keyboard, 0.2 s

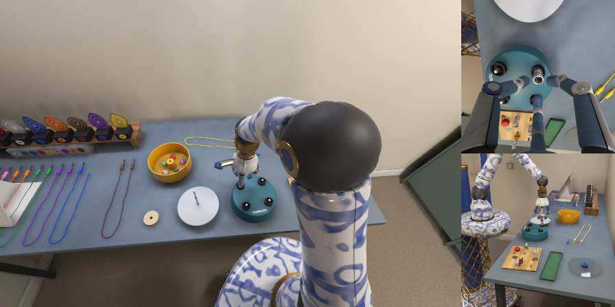R 46 628 375, -1 100 0, 23 0 97, 33, tips 0 -24 147, 21 12 146, -22 12 147. Base. Head 19 52. Camera 753, 0 79 61, 100 0 0

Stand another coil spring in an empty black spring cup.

> d34 r11 w6 x1
